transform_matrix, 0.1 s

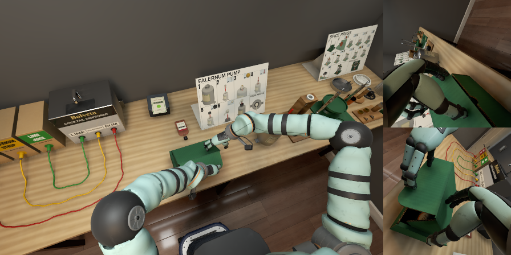R 497 -97 1055, -1 -5 -100, 24 97 -5, 69, tips 13 -2 104, 18 80 106, 3 81 105. L 419 -21 1038, 34 0 -94, 9 99 4, 70, tips 13 2 104, 18 -81 105, 4 -80 105. Base. Camera 226 150 1797, 47 -20 -86, -33 -94 5
right matrix: -0.971 0.239 -0.011 0.497 0.239 0.970 -0.050 -0.097 -0.001 -0.051 -0.999 1.055; gripper: 0.069; thumb: 0.013 -0.002 0.104; index: 0.018 0.080 0.106; middle: 0.003 0.081 0.105
left matrix: -0.936 0.093 0.340 0.419 0.100 0.995 0.003 -0.021 -0.338 0.037 -0.940 1.038; gripper: 0.070; thumb: 0.013 0.002 0.104; index: 0.018 -0.081 0.105; middle: 0.004 -0.080 0.105
base: 0.000 0.000 0.000

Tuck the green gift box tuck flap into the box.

right matrix: -0.970 0.242 -0.012 0.496 0.242 0.969 -0.050 -0.098 0.000 -0.052 -0.999 1.055; gripper: 0.068; thumb: 0.013 -0.001 0.104; index: 0.018 0.077 0.106
left matrix: -0.935 0.093 0.341 0.430 0.100 0.995 0.003 -0.020 -0.339 0.037 -0.940 1.020; middle: 0.003 -0.081 0.106
